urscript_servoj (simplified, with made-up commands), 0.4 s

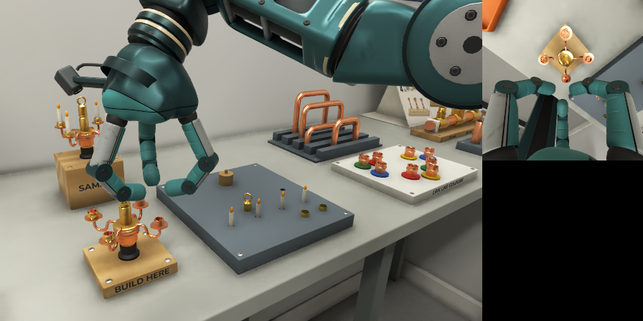R joints -9 19 90 40 -99 109, 478 137 98, 0 0 -100, 0 -100 0, 25, tips 0 -21 137, 18 10 136, -18 10 136. Torso joints 825. Camera 164 362 286, 60 -72 -36, -76 -65 4
servoj([-0.1635, 0.3310, 1.5745, 0.6990, -1.7218, 1.9058])
rq_move(212)
set_thumb([0.000, -0.021, 0.137])
set_index([0.018, 0.010, 0.136])
set_middle([-0.018, 0.010, 0.136])
set_torso([0.825])

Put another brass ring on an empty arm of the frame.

servoj([-0.0157, 0.1895, 1.7463, 0.6564, -1.6555, 2.0408])
set_middle([-0.017, 0.010, 0.136])
